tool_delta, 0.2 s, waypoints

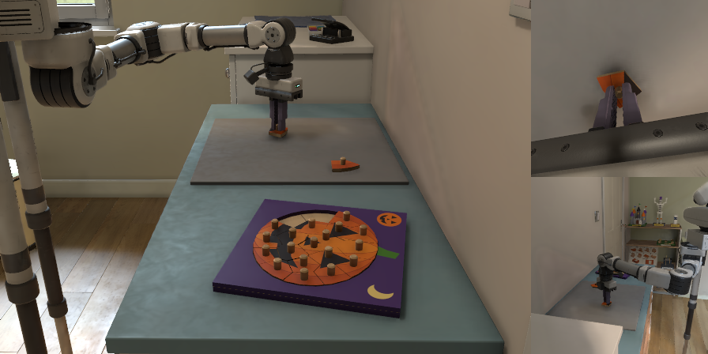R 27 410 1328, -1 100 0, -79 -1 62, 10. Base. Camera 1229, 0 38 92, 100 1 0

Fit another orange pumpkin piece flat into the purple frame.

R515488475500500489490 B499500500
